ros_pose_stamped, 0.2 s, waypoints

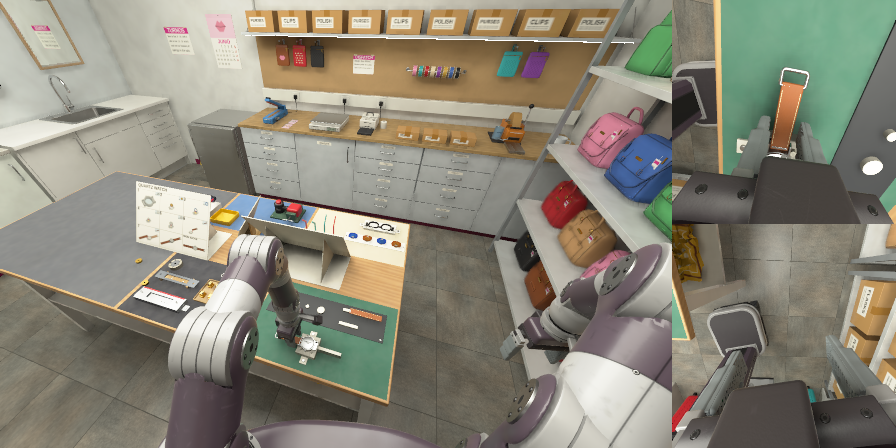R 322 -433 253, 0 0 -100, 0 -100 0, 94. L 425 177 34, 0 0 -100, 97 -22 0, 33. Base. Camera 27 5 876, 77 6 -64, 7 -100 0
right_pose: {position: {x: 0.3223, y: -0.4332, z: 0.2530}, orientation: {x: -1.000, y: 0.000, z: 0.001, w: 0.001}}
right_gripper: {position: 0.0940}
left_pose: {position: {x: 0.4245, y: 0.1767, z: 0.0338}, orientation: {x: -0.782, y: -0.624, z: 0.001, w: 0.002}}
left_gripper: {position: 0.0329}
base: {forward: 0.0000, left: 0.0000, turn_left: 0.000}

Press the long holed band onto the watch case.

right_pose: {position: {x: 0.3226, y: -0.4334, z: 0.2528}, orientation: {x: -1.000, y: 0.000, z: 0.001, w: 0.001}}
left_pose: {position: {x: 0.4257, y: 0.1751, z: 0.0500}, orientation: {x: -0.784, y: -0.620, z: 0.001, w: 0.003}}
base: {forward: 0.0000, left: -0.0001, turn_left: 0.000}
